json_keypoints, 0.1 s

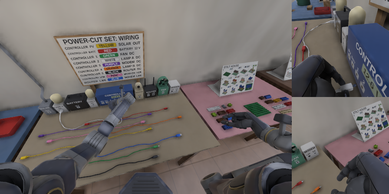R 359 -382 262, 45 56 -69, 78 -63 -1, 9, tips 15 29 124, 15 64 126, 6 43 74, -10 40 66, -22 39 59. L 636 262 49, 55 19 -82, 32 -95 -1, 2, tips 16 -34 124, 17 -57 125, 7 -45 64, -10 -43 57, -22 -42 51. Base. Head 0 46. Camera 113 -1 673, 70 0 -72, 0 -100 0
{"right": {"points": [305.4, -449.7, 344.9, 348.0, -372.9, 261.8, 370.8, -391.2, 261.7], "thumb": [15.4, 29.4, 124.4], "index": [15.3, 63.8, 125.5], "middle": [6.1, 43.4, 74.2], "ring": [-10.1, 40.4, 65.8], "little": [-21.7, 39.4, 59.3]}, "left": {"points": [570.0, 239.1, 146.5, 639.2, 251.1, 48.6, 632.1, 272.3, 48.7], "thumb": [16.2, -33.7, 124.2], "index": [16.6, -57.2, 125.5], "middle": [6.5, -45.0, 63.6], "ring": [-10.2, -42.9, 56.7], "little": [-21.9, -42.0, 51.1]}, "base": [0.0, 0.0, 0.000], "head": [-0.001, 0.799]}

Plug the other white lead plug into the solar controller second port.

{"right": {"points": [305.1, -449.6, 345.0, 347.8, -372.8, 262.0, 370.5, -391.0, 261.8], "thumb": [15.8, 29.3, 124.3], "index": [14.8, 63.1, 125.5], "middle": [5.7, 43.6, 73.6], "ring": [-10.2, 40.4, 65.9], "little": [-21.5, 39.5, 59.3]}, "left": {"points": [573.4, 237.1, 141.7, 642.3, 249.7, 43.7, 636.0, 268.8, 43.8], "thumb": [16.4, -41.1, 122.0], "index": [16.9, -49.8, 123.3], "middle": [6.5, -45.0, 63.7], "ring": [-10.5, -42.7, 55.8], "little": [-21.4, -41.2, 51.3]}, "base": [0.1, 0.2, 0.000]}
